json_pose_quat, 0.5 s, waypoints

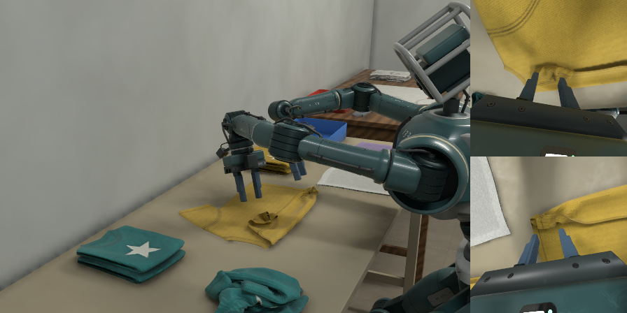R 460 -128 71, -34 -1 -94, 0 100 -1, 40. L 514 129 79, -30 18 -94, -54 -84 1, 40. Base. Camera -97 1527 676, 41 -86 -30, -90 -43 0
{"right": {"position": [0.460, -0.128, 0.071], "rotation": [0.172, 0.000, -0.985, 0.004], "gripper": 0.040}, "left": {"position": [0.514, 0.129, 0.079], "rotation": [0.046, -0.945, 0.275, 0.170], "gripper": 0.040}, "base": [0.000, 0.000, 0.000]}

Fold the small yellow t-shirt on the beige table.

{"right": {"position": [0.503, -0.128, 0.113], "rotation": [-0.001, 0.001, -1.000, 0.002]}, "left": {"position": [0.554, 0.132, 0.121], "rotation": [0.000, -0.961, 0.276, 0.005]}}
